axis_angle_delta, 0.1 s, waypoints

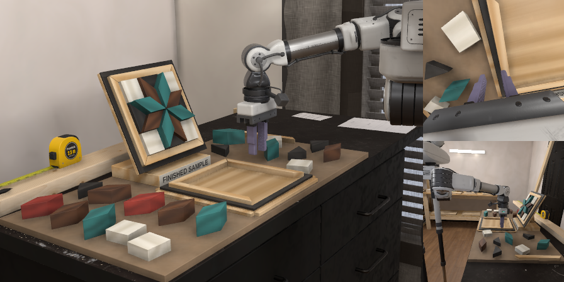R 657 -111 73, 0 0 -100, 1 100 0, 33. Base. Camera -95 1076 460, 58 -77 -25, -80 -59 -4

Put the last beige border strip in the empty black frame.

position: 2.7 -4.5 1.1; rotation: 0.12 0.78 0.61 0.8
base: 0.0 0.0 0.0
